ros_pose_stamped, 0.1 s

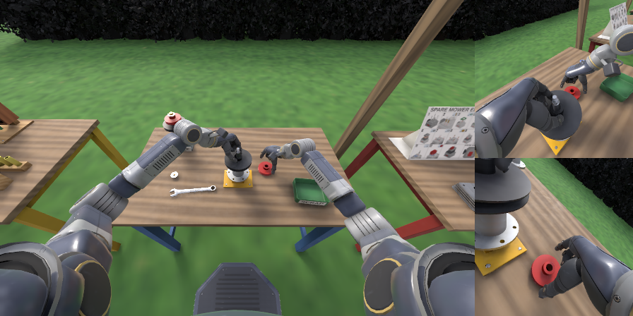R 593 -147 851, -6 14 -99, 91 42 0, 64, tips 14 -7 124, 15 101 125, 7 44 67, -10 40 59, -22 40 54. L 537 0 978, -21 -44 -87, -90 43 0, 18, tips 15 -23 125, 15 -70 126, 6 -43 74, -10 -40 66, -22 -39 59. Base. Head 0 50. Camera 111 0 1474, 64 0 -77, 0 -100 0
right_pose: {position: {x: 0.5926, y: -0.1469, z: 0.8510}, orientation: {x: -0.535, y: -0.841, z: -0.041, w: 0.064}}
right_gripper: {position: 0.0641}
right_thumb: {thumb_x: 0.0142, thumb_y: -0.0067, thumb_z: 0.1242}
right_index: {index_x: 0.0154, index_y: 0.1007, index_z: 0.1252}
right_middle: {middle_x: 0.0066, middle_y: 0.0440, middle_z: 0.0674}
right_ring: {ring_x: -0.0099, ring_y: 0.0404, ring_z: 0.0589}
right_little: {little_x: -0.0218, little_y: 0.0405, little_z: 0.0543}
left_pose: {position: {x: 0.5367, y: 0.0004, z: 0.9779}, orientation: {x: 0.518, y: -0.818, z: 0.134, w: 0.212}}
left_gripper: {position: 0.0184}
left_thumb: {thumb_x: 0.0151, thumb_y: -0.0231, thumb_z: 0.1248}
left_index: {index_x: 0.0152, index_y: -0.0696, index_z: 0.1256}
left_middle: {middle_x: 0.0061, middle_y: -0.0435, middle_z: 0.0745}
left_ring: {ring_x: -0.0102, ring_y: -0.0402, ring_z: 0.0659}
left_little: {little_x: -0.0217, little_y: -0.0387, little_z: 0.0594}
base: {forward: 0.0000, left: 0.0000, turn_left: 0.000}
head: {pan: 0.002, tilt: 0.874}

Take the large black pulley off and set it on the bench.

right_pose: {position: {x: 0.5926, y: -0.1471, z: 0.8733}, orientation: {x: -0.535, y: -0.841, z: -0.041, w: 0.064}}
right_gripper: {position: 0.0642}
right_thumb: {thumb_x: 0.0145, thumb_y: -0.0069, thumb_z: 0.1242}
right_index: {index_x: 0.0146, index_y: 0.1003, index_z: 0.1251}
right_middle: {middle_x: 0.0066, middle_y: 0.0440, middle_z: 0.0734}
right_ring: {ring_x: -0.0099, ring_y: 0.0404, ring_z: 0.0649}
right_little: {little_x: -0.0210, little_y: 0.0390, little_z: 0.0574}
left_pose: {position: {x: 0.5367, y: 0.0006, z: 0.9778}, orientation: {x: 0.518, y: -0.818, z: 0.134, w: 0.212}}
left_gripper: {position: 0.0125}
left_thumb: {thumb_x: 0.0151, thumb_y: -0.0281, thumb_z: 0.1248}
left_index: {index_x: 0.0152, index_y: -0.0659, index_z: 0.1255}
left_middle: {middle_x: 0.0057, middle_y: -0.0431, middle_z: 0.0739}
left_ring: {ring_x: -0.0103, ring_y: -0.0404, ring_z: 0.0651}
left_little: {little_x: -0.0214, little_y: -0.0386, little_z: 0.0594}
base: {forward: -0.0001, left: 0.0001, turn_left: 0.000}
